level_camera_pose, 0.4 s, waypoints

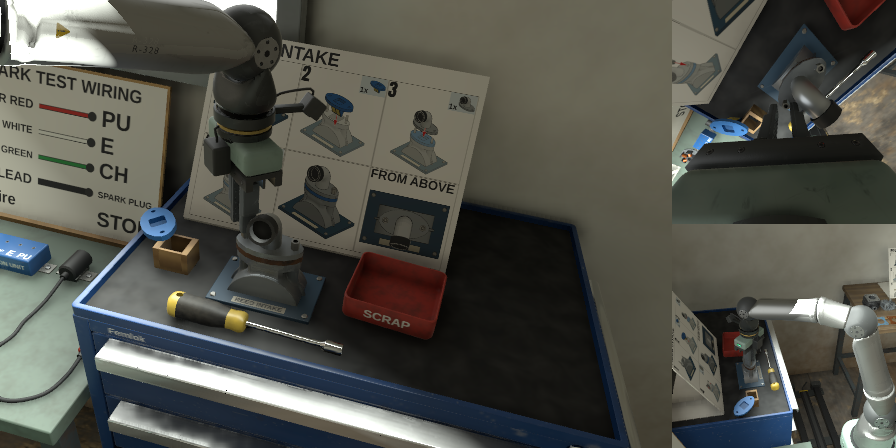R -76 409 589, 0 100 0, 54 0 -84, 17. Camera 522, 6 57 82, 99 -11 0
R481602397500600500554500416017

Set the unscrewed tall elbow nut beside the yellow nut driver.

R481604397500600500468500405017
